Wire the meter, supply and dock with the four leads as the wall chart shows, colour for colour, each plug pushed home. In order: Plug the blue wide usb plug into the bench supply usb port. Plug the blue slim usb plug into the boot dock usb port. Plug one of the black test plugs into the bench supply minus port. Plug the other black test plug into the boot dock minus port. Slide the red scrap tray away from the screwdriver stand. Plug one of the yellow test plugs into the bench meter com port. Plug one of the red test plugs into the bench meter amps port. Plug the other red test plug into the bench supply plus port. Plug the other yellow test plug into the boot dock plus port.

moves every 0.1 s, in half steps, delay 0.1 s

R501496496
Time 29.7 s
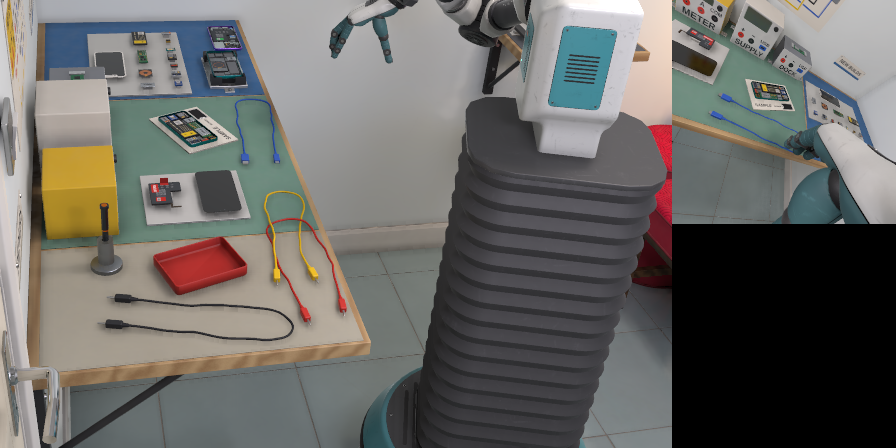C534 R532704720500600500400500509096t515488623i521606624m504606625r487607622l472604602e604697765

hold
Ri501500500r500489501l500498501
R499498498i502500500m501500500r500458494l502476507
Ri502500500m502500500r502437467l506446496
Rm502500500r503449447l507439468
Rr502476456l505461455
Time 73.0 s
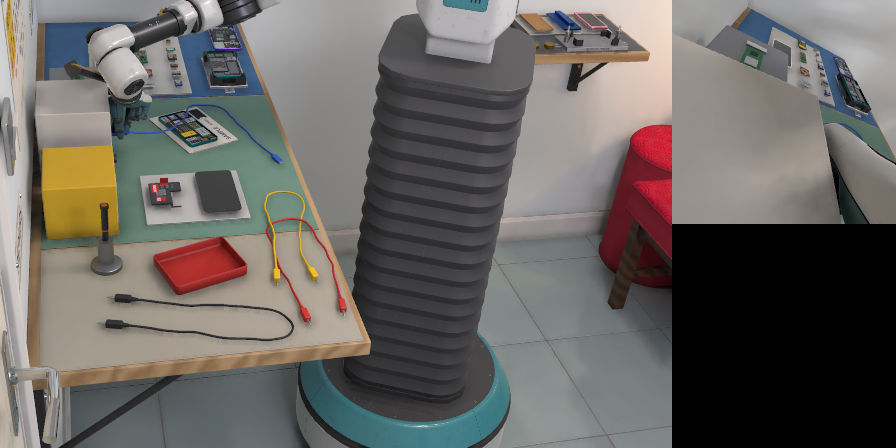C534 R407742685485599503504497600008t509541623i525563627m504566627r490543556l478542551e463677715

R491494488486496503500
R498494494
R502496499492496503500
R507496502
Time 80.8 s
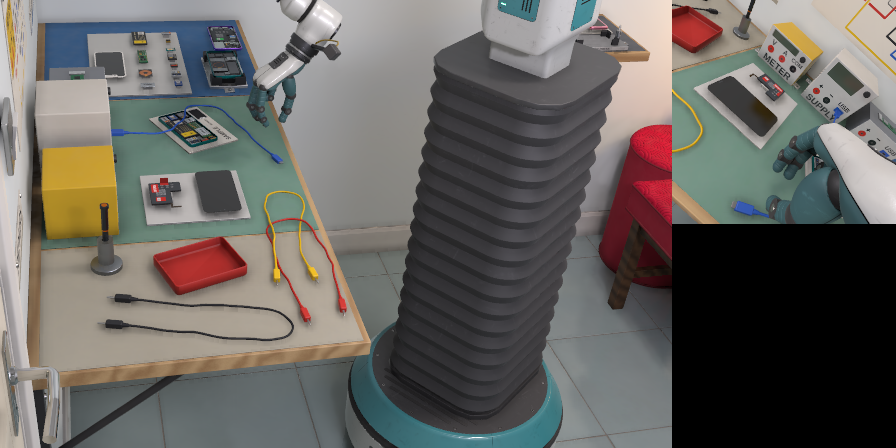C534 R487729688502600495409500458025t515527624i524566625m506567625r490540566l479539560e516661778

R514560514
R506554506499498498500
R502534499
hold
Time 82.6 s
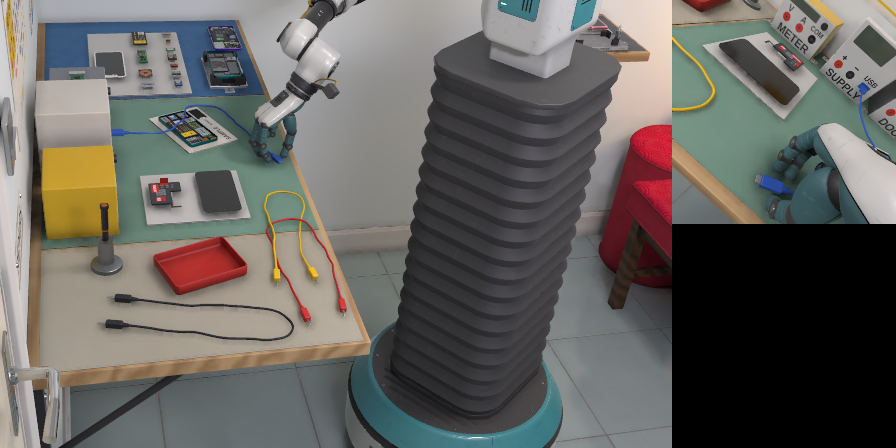C534 R489752691503600495409501458024t515527624i524566625m506566624r490540566l479539560e529683778

hold
R502502499t500505500i500494500m500496501
Rt500504500i500494500m500496500
R504502501501502497500t500504500i500495500m500496500
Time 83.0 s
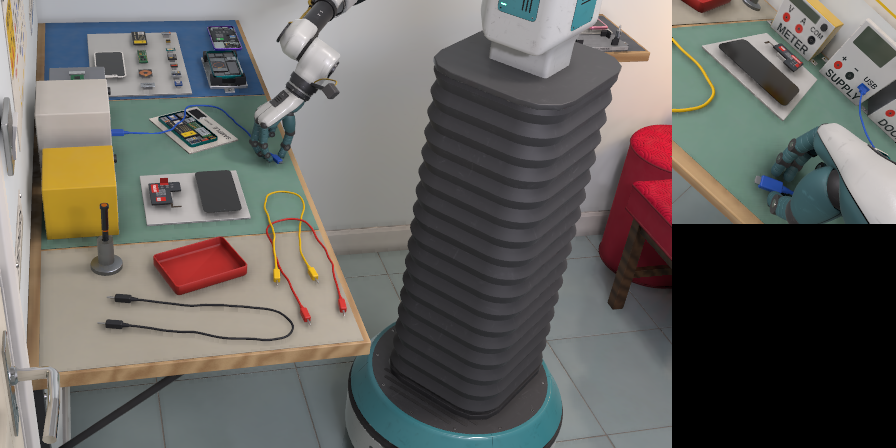C534 R489752691503600495409500458016t515532624i524561626m506564625r490540566l479539560e529683778

Rt500504500i500494500m500496500
Rt500504500i499493500m500496501
Rt500499500i499498499m500496500
Rm500495500
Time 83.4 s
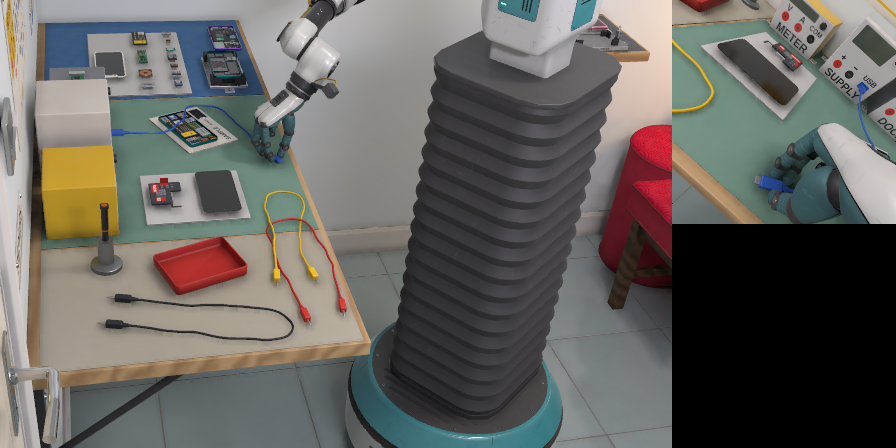C534 R489752691503600495409501459010t515534625i524557627m506559626r490540566l479539560e529683778

Rt500505498i499494498m500499499
Rt501511497i499492498m500499499r500500499l500500499
Rt501515496i499491498m500497499r500500497l500500497
Rt502515496m500496499
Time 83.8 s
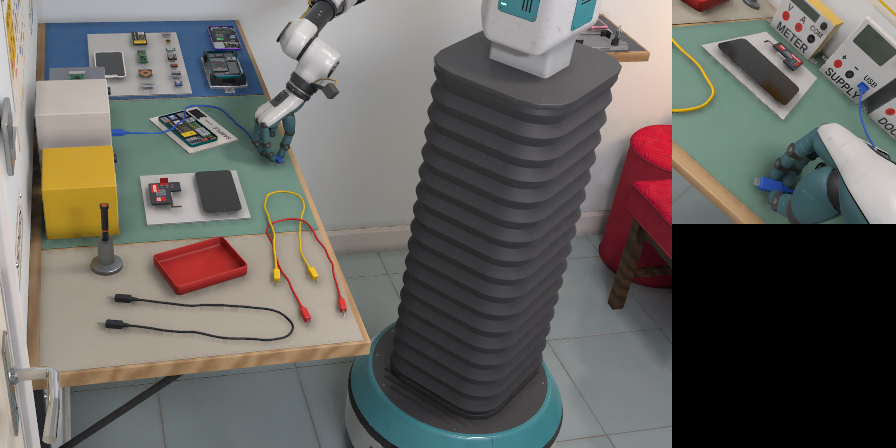C534 R489752691503600495409501459008t514534624i524555626m506558625r490540565l479539559e529683778

Rm500496498r500500497l501500497
Rr500500497l501500498
Ri498491497l501500498
Rr500500497l500500498
hold
R502494499502502499500t503513496r500501497l500500498
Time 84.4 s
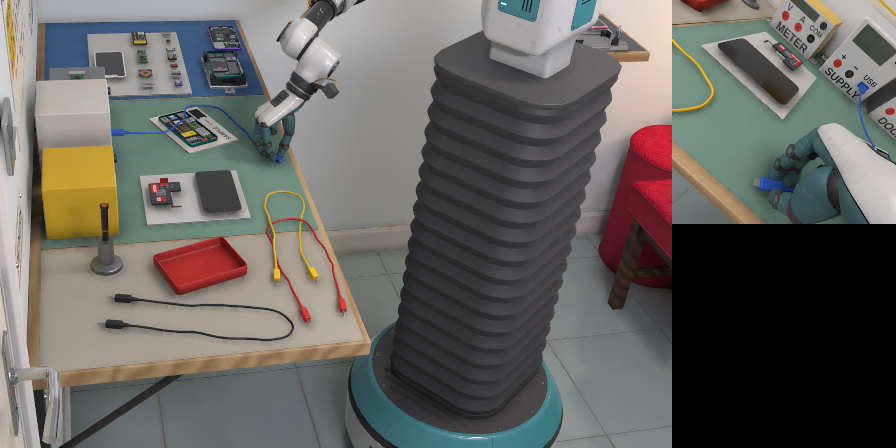C534 R489752691503600495409501459007t514535624i525555626m506558625r490540560l479540555e529682778

R502478499500506500500
R491458510502520499500t502513496i497491497m500495498l500501498
R472440527506538498500r499501498
R459440545508552497500
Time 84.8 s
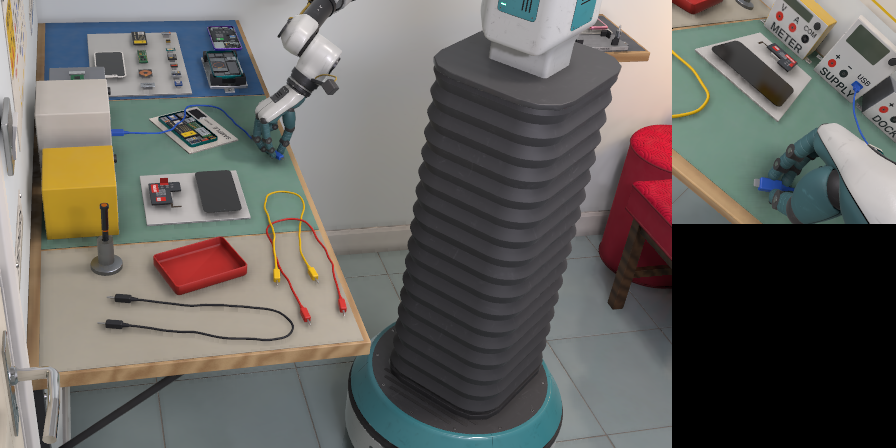C534 R488749692503600495407501464007t514535624i525555626m506558625r491541558l479540553e527679779

R457452552505560496500
R462468554503562497500r500502499l500501499
R466476553501564497500
R471480549499562498500
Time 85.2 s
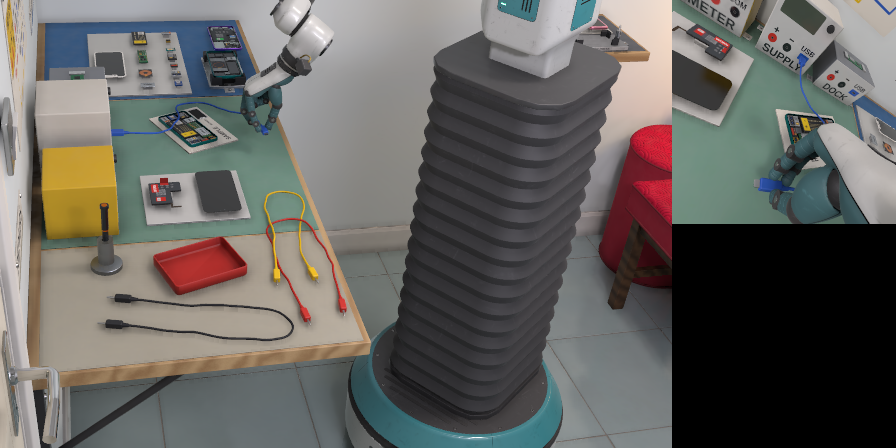C534 R480739702504600497400504503007t514535624i524555627m507558625r490542556l478541551e519668778

R473484548497562499500
R476488545496562499500
R475490543496562501500
R475490543496562501500
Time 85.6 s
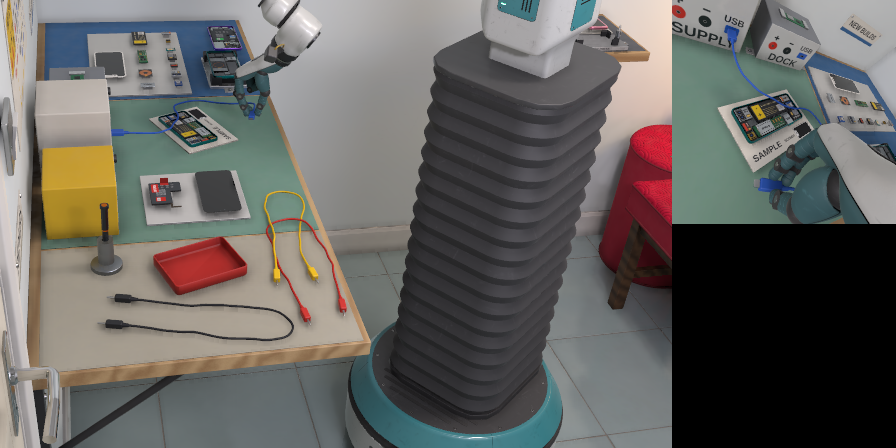C534 R474737712503600493411506544007t514535624i524555627m507558625r490543556l478542551e517665777

R475492543494562502500
R472494546495564504500
R470496547496562506500
R469496549498562505500
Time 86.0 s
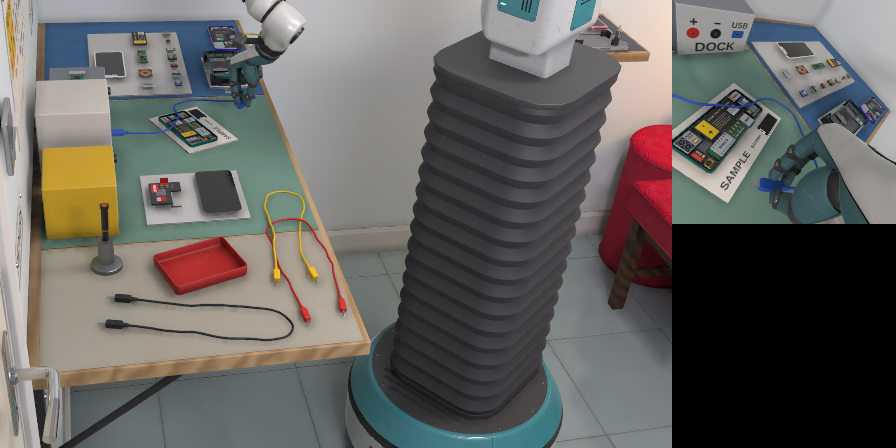C534 R468735721498599489438507578007t514535624i524555627m507558625r490543556l478542551e516665776

R468496552498562507500
R465494555498562507500
R461492563499560509500
R461492563501556508500
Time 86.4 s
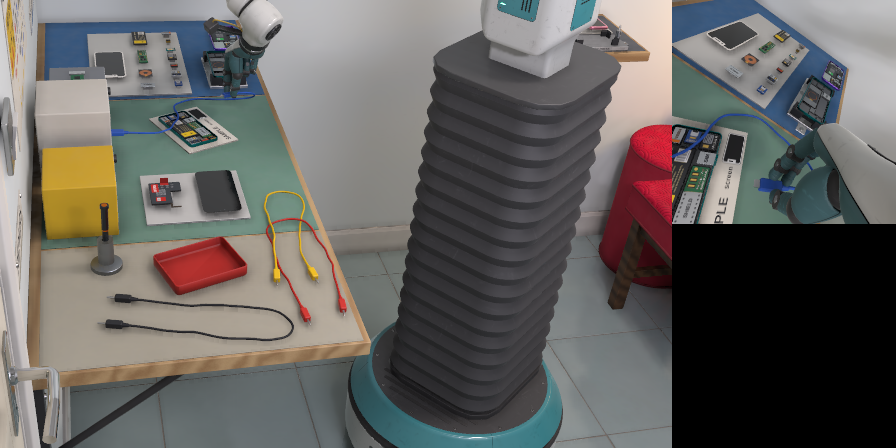C534 R461735731488599490476507597007t514535624i524555627m507558625r490543556l478542551e516667775

R466492555501550508500
R477494536500534506500
R491494516501516504500
R499496504
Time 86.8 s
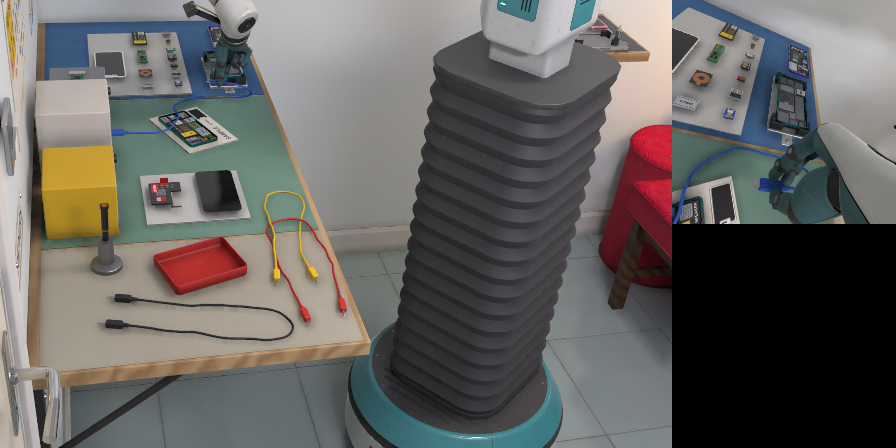C534 R454734742481598495509507599007t514535624i524555627m507558625r490543556l478542551e515667773

hold
hold
hold
hold
B500496502
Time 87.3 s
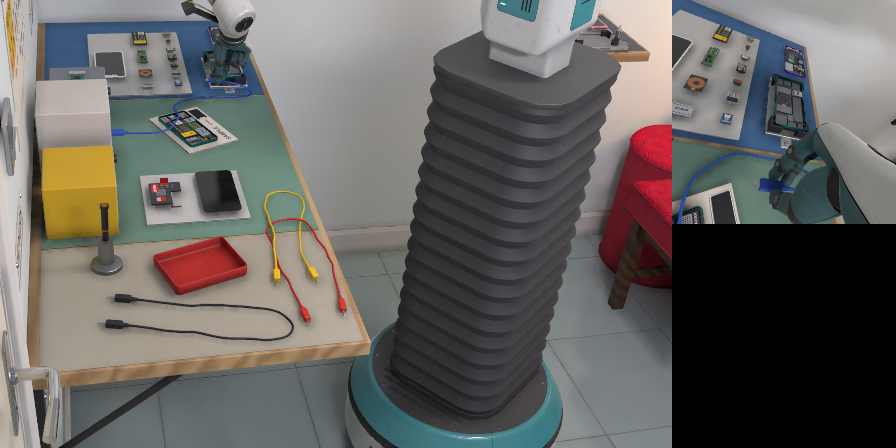C534 R453734743480598496511507599007t514535624i524555627m507558625r490543556l478542551e515667773

B499490505
B498483509
B498477512
B497471515
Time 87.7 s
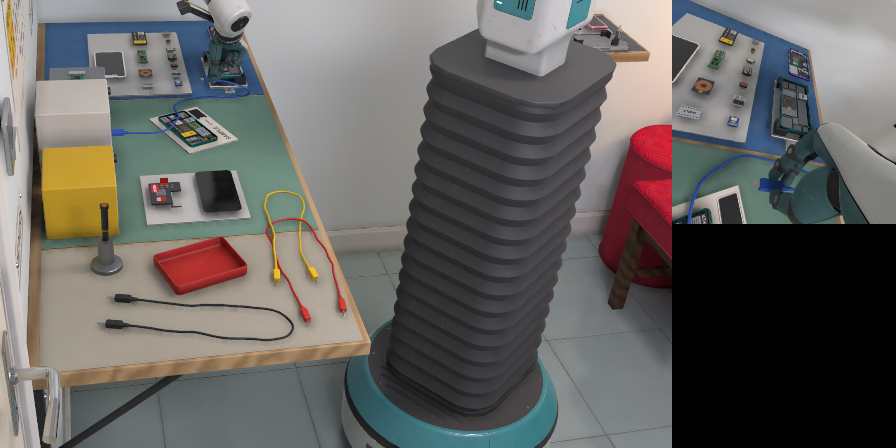C534 R449734743480598495509507599007t514535624i524555627m507558625r490543556l478542551e511667774

B497466517
B497461520
B497459521
B496458522
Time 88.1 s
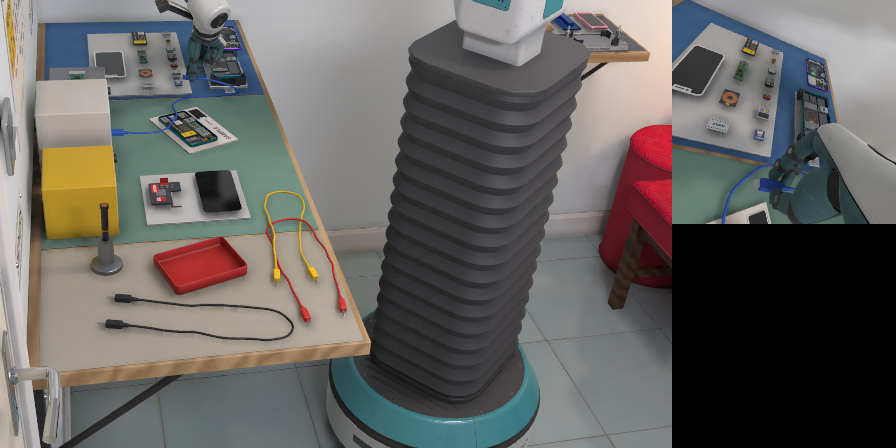C534 R436734745481598494504507600007t514535624i524555627m507558625r490543556l478542551e498667779

B496457522
B496459521
B497461520
B497463519
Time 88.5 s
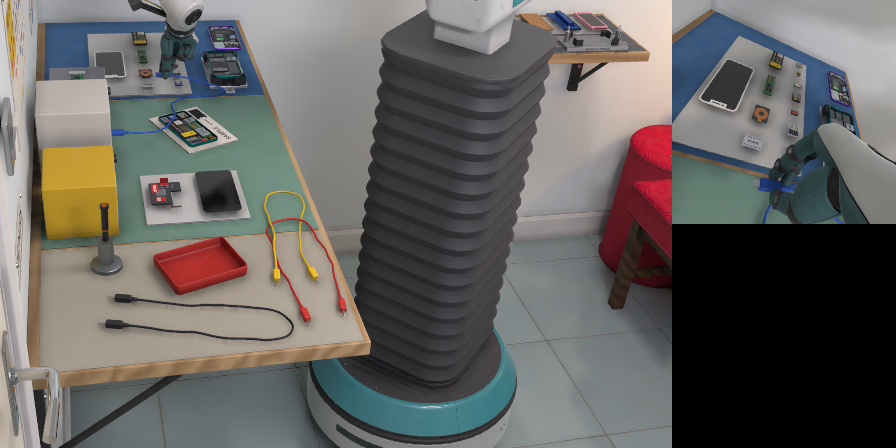C534 R421734746481598493498507600007t514535624i524555627m507558625r490543556l478542551e480667783

B497468517
B497474514
B498480510
B499486507
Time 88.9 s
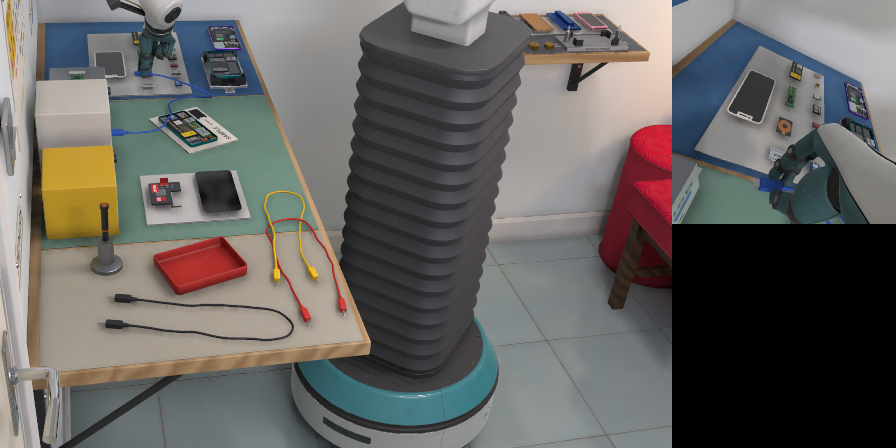C534 R410734746482598492493507600007t514535624i524555627m507558625r490543556l478542551e466667786

B500493503
hold
hold
hold
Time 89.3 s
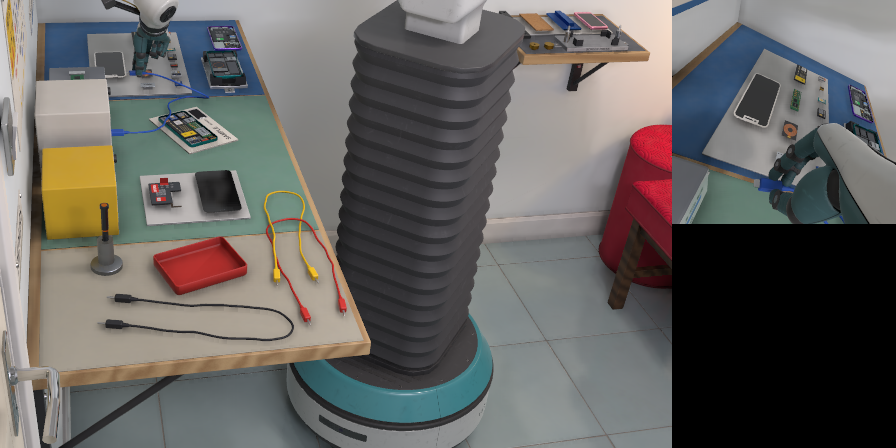C534 R408734746481598492492507599007t514535624i524555627m507558625r490543556l478542551e462667787

hold
hold
R504474492498502511500
R505454483495504523500
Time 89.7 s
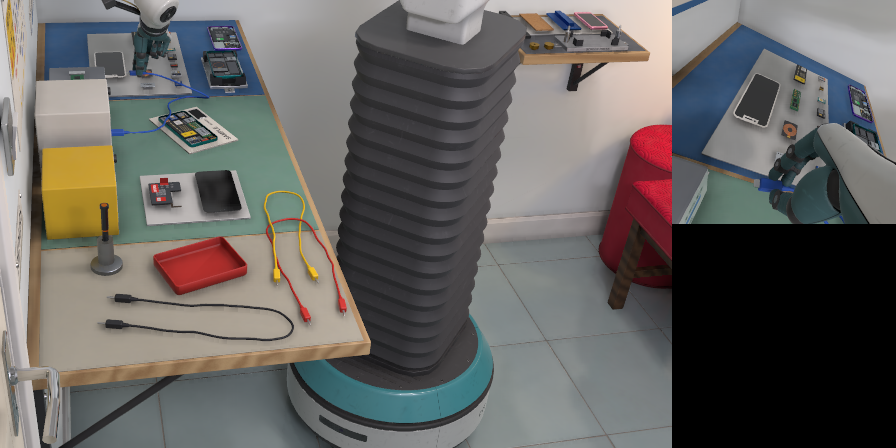C534 R407734746481598492492507599007t514535624i524555627m507558625r490543556l478542551e462667787

R489454483496504525500
R474476486495502517500
R476490492
R490496495499500503500
